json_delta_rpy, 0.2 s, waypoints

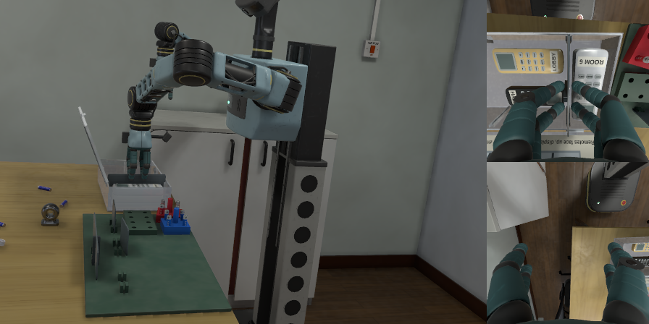R 272 -420 272, 0 0 -100, 0 100 0, 112, tips 19 -66 131, 19 66 131, -19 66 131, -19 -66 131. L 407 44 90, 0 0 -100, -3 100 0, 9, tips 19 13 131, 19 -13 131, -19 -13 131, -19 13 131. Base. Camera 623 1634 525, -31 -92 -23, -95 29 10

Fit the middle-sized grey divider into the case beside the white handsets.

{"right": {"position": {"x": 0.0, "y": 0.6, "z": 0.4}, "rotation": {"roll": -0.1, "pitch": -0.1, "yaw": 0.0}, "thumb": {"thumb_x": 0.0, "thumb_y": 0.1, "thumb_z": 0.0}, "index": {"index_x": 0.0, "index_y": -0.1, "index_z": 0.0}, "middle": {"middle_x": 0.0, "middle_y": -0.1, "middle_z": 0.0}, "ring": {"ring_x": 0.0, "ring_y": 0.1, "ring_z": 0.0}}, "left": {"position": {"x": 0.0, "y": 0.0, "z": 12.0}, "rotation": {"roll": 0.1, "pitch": -0.4, "yaw": 0.2}, "grip": 0.09, "thumb": {"thumb_x": 0.0, "thumb_y": 0.3, "thumb_z": 0.0}, "index": {"index_x": 0.0, "index_y": -0.7, "index_z": 0.0}, "middle": {"middle_x": 0.0, "middle_y": -0.8, "middle_z": 0.0}, "ring": {"ring_x": 0.0, "ring_y": 0.4, "ring_z": 0.0}}, "base": {"forward": -0.1, "left": -0.4, "turn_left": 0.0}}
